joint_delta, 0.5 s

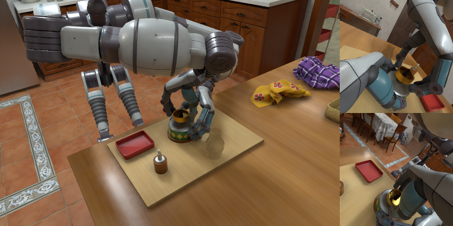R joints 139 0 -104 73 -50 110 41, 660 141 919, 0 -1 -100, -86 -52 0, 59, tips 22 18 153, 34 98 155, 9 98 155. L joints 55 67 -32 131 45 -30 94, 658 149 866, 17 -87 -47, -98 -19 -1, 84, tips 22 -7 153, 30 -111 155, 6 -111 155. Torso joints 294. Base. Camera 1278 -120 1388, -77 28 -57, 38 92 -7

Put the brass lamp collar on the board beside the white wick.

R516630477591639164999499t500500500i500500500m500500500 L501501498500500502500485t498483499i499511501m500508499 B500500500
